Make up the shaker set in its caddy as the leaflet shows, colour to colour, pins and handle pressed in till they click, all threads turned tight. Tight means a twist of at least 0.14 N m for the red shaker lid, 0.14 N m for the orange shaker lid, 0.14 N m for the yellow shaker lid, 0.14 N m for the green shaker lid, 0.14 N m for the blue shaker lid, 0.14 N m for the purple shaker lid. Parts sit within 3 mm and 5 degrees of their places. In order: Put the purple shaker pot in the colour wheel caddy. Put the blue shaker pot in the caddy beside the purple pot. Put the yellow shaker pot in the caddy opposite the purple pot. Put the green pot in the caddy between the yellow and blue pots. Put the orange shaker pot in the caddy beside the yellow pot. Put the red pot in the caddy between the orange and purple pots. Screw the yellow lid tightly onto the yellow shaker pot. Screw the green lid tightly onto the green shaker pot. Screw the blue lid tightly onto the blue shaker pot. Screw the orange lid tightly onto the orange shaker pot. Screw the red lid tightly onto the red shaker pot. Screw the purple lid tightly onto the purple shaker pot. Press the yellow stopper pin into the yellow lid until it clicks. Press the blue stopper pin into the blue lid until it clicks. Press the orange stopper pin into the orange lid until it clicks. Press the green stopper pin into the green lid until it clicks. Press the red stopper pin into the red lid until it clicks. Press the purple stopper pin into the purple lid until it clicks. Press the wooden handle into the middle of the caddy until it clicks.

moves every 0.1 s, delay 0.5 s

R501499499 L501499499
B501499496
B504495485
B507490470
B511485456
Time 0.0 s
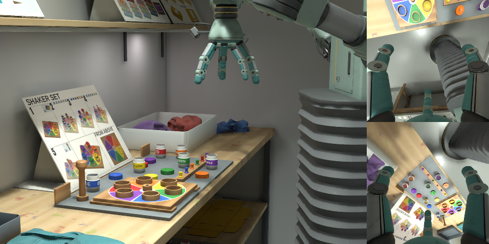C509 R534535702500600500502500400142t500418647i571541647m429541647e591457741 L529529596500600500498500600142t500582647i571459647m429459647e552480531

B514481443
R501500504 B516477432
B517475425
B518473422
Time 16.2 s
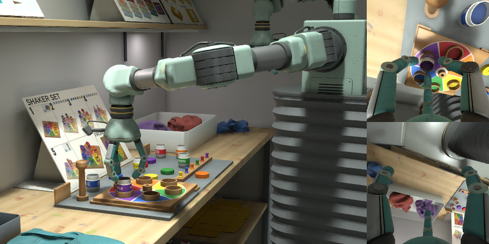C509 R577535773500600500451500413142t500418647i571541647m429541647e645457778 L462589592500600500451499587048t500533646i528484646m472484646e519518552

L479513523
L485525516500504501500
L492531509
L496528504500503501500
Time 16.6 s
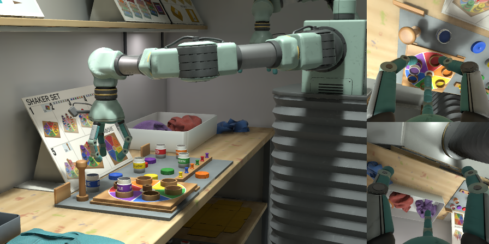C509 R577535773500600500450500413142t500418647i571541647m429541647e645457778 L449580604500600501454500589051t500534647i529483647m471483647e509516567

L499520501500502501500
L501512500
hold
L502500500
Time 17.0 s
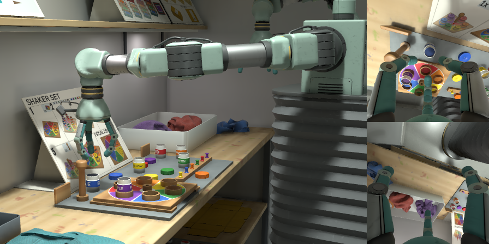C509 R577535773500600500451500413142t500418647i571541647m429541647e645457778 L440582614501600500458500591051t500534647i529483647m471483647e503517582

hold
hold
L501506500
L501514500
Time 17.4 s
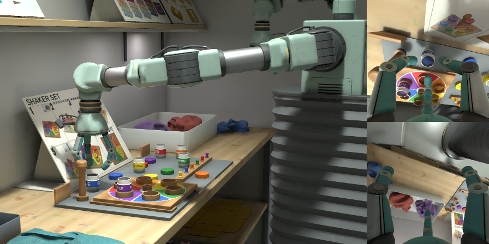C509 R577535773500600500451500413142t500418647i571541647m429541647e645457778 L438591615500600500461500592051t500534647i529483647m471483647e502522585

L502522500
L502523500
L502519500
L502513500
hold
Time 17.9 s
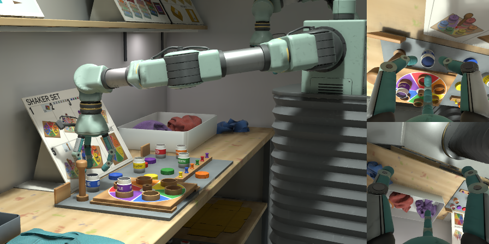C509 R577535773500600500451500413142t500418647i571541647m429541647e645457778 L438592615500600500461500592051t500534647i529483647m471483647e503522585

hold
hold
hold
Lt500492500i492504500m507504500
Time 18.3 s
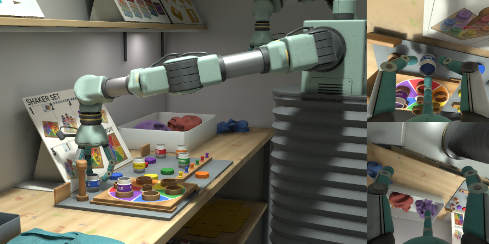C509 R577535773500600500451500413142t500418647i571541647m429541647e645457778 L439600615500600500461500592051t500534647i529483647m471483647e503526587

Lt500498499i497501499m503501499
Lt500493498i491505497m509505497
Lt500495500i496503500m504502500
Lt500497501i498502501
Lt500502501i501499501m499499501
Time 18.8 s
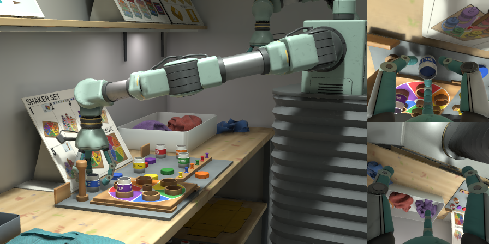C509 R577535773500600500451500413142t500418647i571541647m429541647e645457778 L439602615500600500461500592051t500533647i529483647m471484647e503527588

Lt500496498i493504497m507504497
Lt500490495i486508493m514508493
Lt500486494i483510491m517510491
Li484509492m516509492
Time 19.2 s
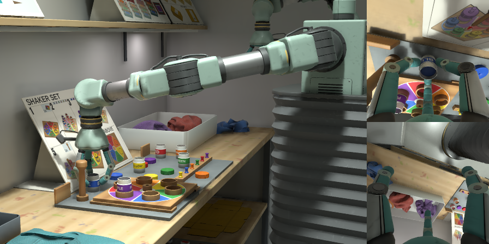C509 R577535773500600500451500413142t500418647i571541647m429541647e645457778 L439602615500600500461500592036t500526646i522487646m478487646e503527588

L502494500m515509493
L504487500
L512477502
L527469504
L544468504
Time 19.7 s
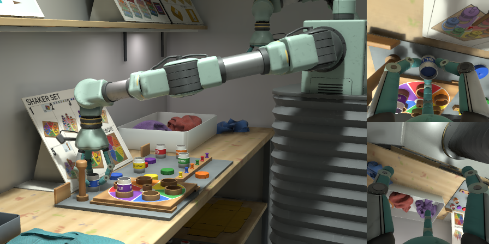C509 R577535773500600500451500413142t500418647i571541647m429541647e645457778 L439602615500600500461500592032t500525645i520488645m480488645e503527588

L559473501
L566482494
L566490485
L560497472
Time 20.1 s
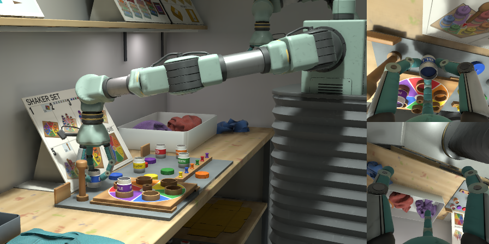C509 R577535773500600500451500413142t500418647i571541647m429541647e645457778 L440597615500600500461500592032t500525645i520488645m480488645e503526585

L552501458
L543503448
L532503444
L522504448
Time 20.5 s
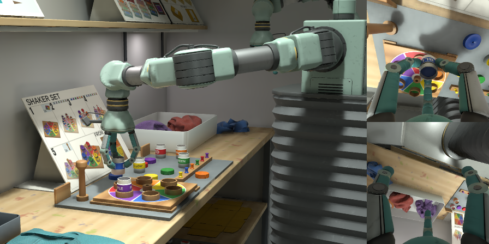C509 R577535773500600500451500413142t500418647i571541647m429541647e645457778 L459589615499600500461500592032t500525645i520489645m480488645e509520568

L513503456
L508504468
L504503480500500499500
L502502489
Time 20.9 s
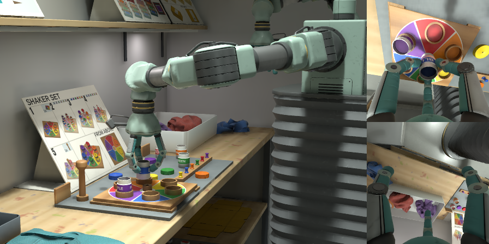C509 R577535773500600500451500413142t500418647i571541647m429541647e645457778 L476590601499600500461500592032t500525645i520489645m480488645e521518550

hold
hold
L502499500
hold
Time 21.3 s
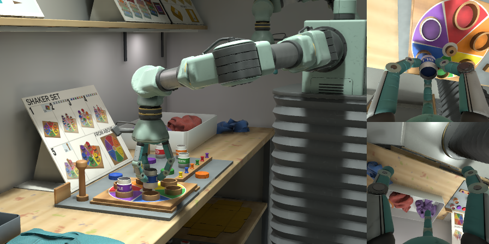C509 R577535773500600500450500413142t500418647i571541647m429541647e645457778 L481591586500600500461500592032t500525645i520489645m480488645e531516540

hold
hold
hold
hold
L501499500
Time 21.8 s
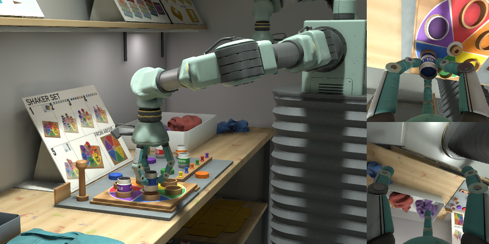C509 R577535773500600500451500413142t500418647i571541647m429541647e645457778 L481592585501600500461500592032t500525645i520489645m480488645e532516539

L501502500
L501504500
L501505500
L501505500
L501505500
L502505500500500501500
L502505500
L502505500
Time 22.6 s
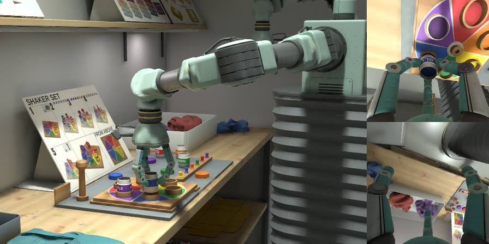C509 R577535773500600500451500413142t500418647i571541647m429541647e645457778 L481593584501600500461500592032t500525645i520489645m480488645e532516539

L501505500
L501505500
L501505500
L501504500
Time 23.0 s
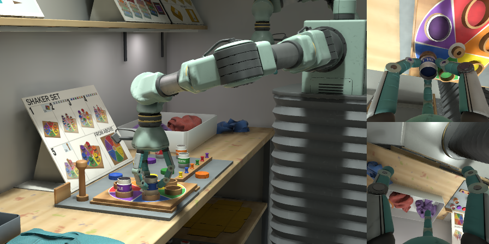C509 R577535773500600500451500413142t500418647i571541647m429541647e645457778 L481595585500600500461500592032t500525645i520489645m480488645e532516540

hold
L501498500
hold
hold
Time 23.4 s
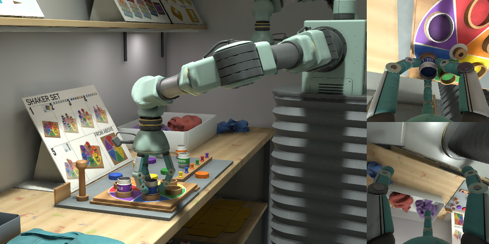C509 R577535773500600500451500413142t500418647i571541647m429541647e645457778 L481598584500600500461500592032t500525645i520489645m480488645e532517540

hold
hold
hold
L502499500500499500500t500493497i490505496m509506496
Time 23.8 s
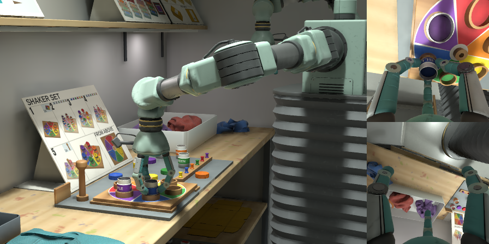C509 R577535773500600500450500413142t500418647i571541647m429541647e645457778 L481598584500600500461500592032t500525645i520488645m480488645e532517540

L501499500500498500500t500499500i498501500m502501500
Lt500501500i501499500m499499500
L501497500t500502500i502499500m498499500
L501490500t500503500i503498500m497498500
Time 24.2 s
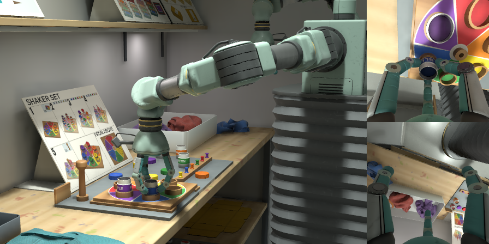C509 R577535773500600500451500413142t500418647i571541647m429541647e645457778 L481598585500600500461500592032t500525645i520488645m480488645e532517540

L501480502t500505500i505497500m495497500
L500468509t500505501i506497501m495497501
L498461520i505497501m495498501
L495464538t500502501
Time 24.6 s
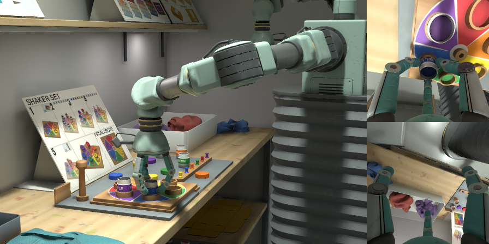C509 R577535773500600500451500413142t500418647i571541647m429541647e645457778 L481598584500600500459500591036t500527646i522488646m478487646e532517540

L492472554m498499500
L489485566499501500500t500501500m499499500
L489495571
L489503573
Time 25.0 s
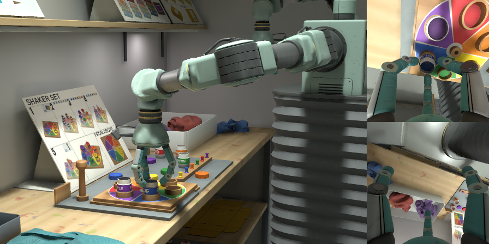C509 R577535773500600500451500413142t500418647i571541647m429541647e645457778 L481591586500600500459500591047t500532646i527485646m473484646e532516539

L489507572
L489510572
L489511572
L489511572
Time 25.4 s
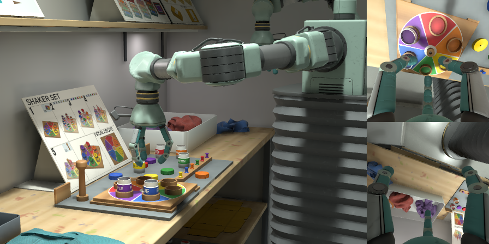C509 R577535773500600500450500413142t500418647i571541647m429541647e645457778 L478583604500600500460500592051t500533647i529483646m471483646e524517547

L489510571
L490510566501501500500
L492509559
L494507546
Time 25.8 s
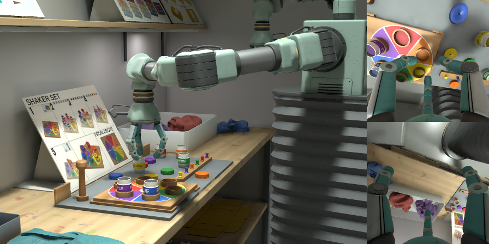C509 R577535773500600500451500413142t500418647i571541647m429541647e645457778 L473586629500600499460501592051t500534646i529483646m471483646e511521566

L495504535
L497502522
L498501514
hold
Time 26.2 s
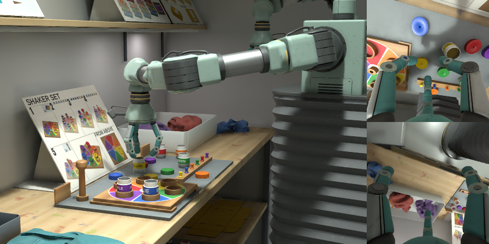C509 R577535773500600500451500413142t500418647i571541647m429541647e645457778 L469590653501600500460501592051t500534646i529483646m471483646e502525588

hold
hold
hold
hold
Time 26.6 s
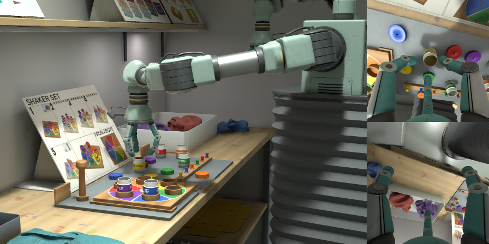C509 R577535774500600500451500413142t500418647i571541647m429541647e645457778 L467592665501600500461500592051t500534646i529483646m471483646e500527602

hold
L501499498
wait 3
L500506499
L500513499
L500521499
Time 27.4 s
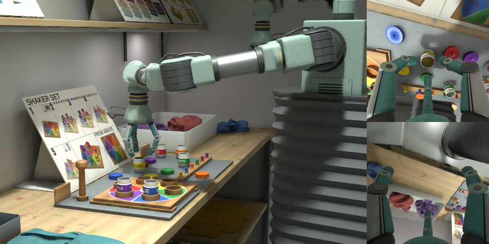C509 R577535773500600500450500413142t500418647i571541647m429541647e645457778 L467592666500600500461500592051t500534646i529483646m471483646e500527603

L501522500
L501519500
L501513499500500501500
hold
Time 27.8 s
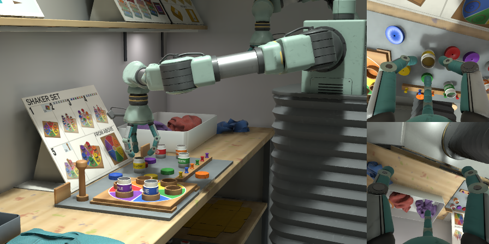C509 R577535773500600500451500413142t500418647i571541647m429541647e645457778 L467593666500600500461500592051t500534646i529483646m471483646e500527603

hold
hold
hold
Lt500492500i493504500m507504500
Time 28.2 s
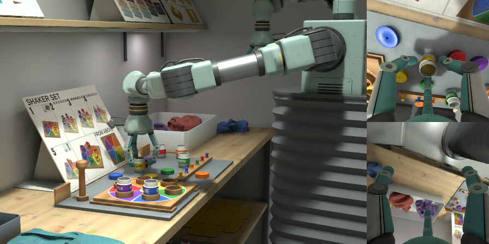C509 R577535773500600500451500413142t500418647i571541647m429541647e645457778 L467600666500600500461500592051t500534646i529483646m471483646e501531604

Lt500488500i490506500m510506500
Lt500499500i498501500m502501500
Lt500494498i491505497m508505497
Lt500489496i486508494m514508494
Lt500485495i482510492m518510492
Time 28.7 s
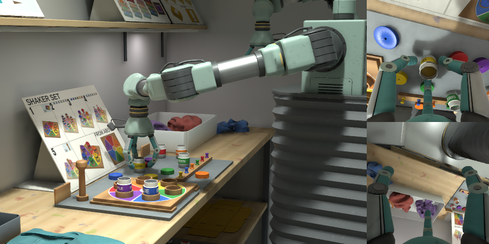C509 R577535773500600500451500413142t500418647i571541647m429541647e645457778 L467602666500600500461500592051t500533646i529484646m471483646e501532604

hold
Li484510492
L502495498t500487494i483510492m516510492
L504489494t500486494m517510492
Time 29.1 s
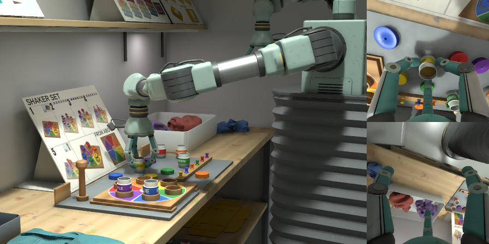C509 R577535773500600500451500413142t500418647i571541647m429541647e645457778 L467602666500600500461500592035t500526646i521488646m478487646e501532604

L509483482i483510491
L517480465
L525480449
L531481438
L534483432
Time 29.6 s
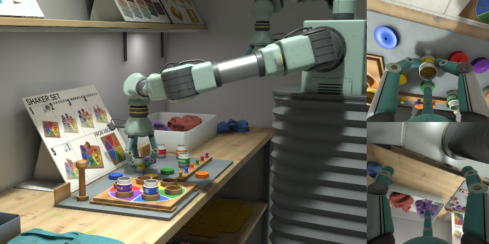C509 R577535774500600500451500413142t500418647i571541647m429541647e645457778 L467601666500600500461500592032t500524646i520488646m479488645e501532604

L535486430
L534489432
L532492437
L528495447
